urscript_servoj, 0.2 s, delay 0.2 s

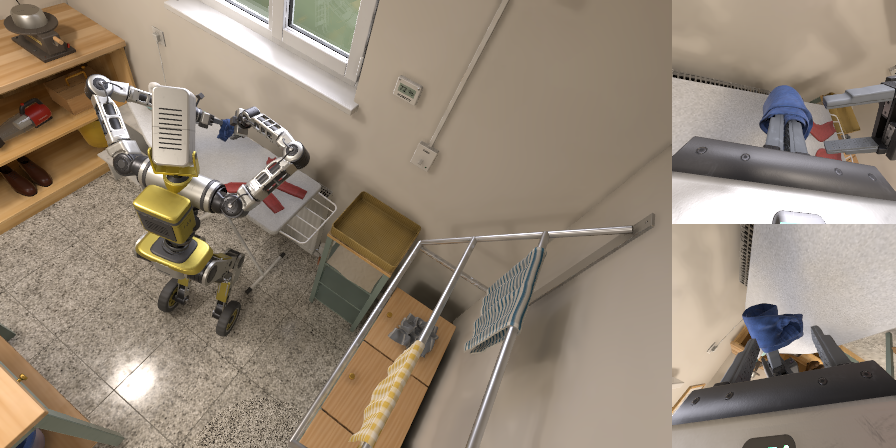R joints 129 33 -111 105 -58 45 126, 449 6 1059, 26 57 -78, -80 -32 -51, 73. L joints -40 136 38 120 154 0 174, 485 68 1033, 53 -73 -44, -54 -69 49, 4. Torso joints 330. Base. Camera -681 -676 2195, 60 6 -80, 33 -93 18
servoj([2.2498, 0.5682, -1.9419, 1.8396, -1.0085, 0.7794, 2.1909]) # right
rq_move(86) # right
servoj([-0.7046, 2.3687, 0.6557, 2.0930, 2.6867, -0.0024, 3.0291]) # left
rq_move(246) # left
set_torso([0.330])
set_base([0.000, 0.000, 0.0000])

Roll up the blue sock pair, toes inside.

servoj([2.1426, 0.5138, -1.8839, 1.6426, -0.9233, 0.8470, 2.0531]) # right
rq_move(62) # right
servoj([-0.7048, 2.3680, 0.6561, 2.0927, 2.6874, -0.0032, 3.0299]) # left
rq_move(255) # left
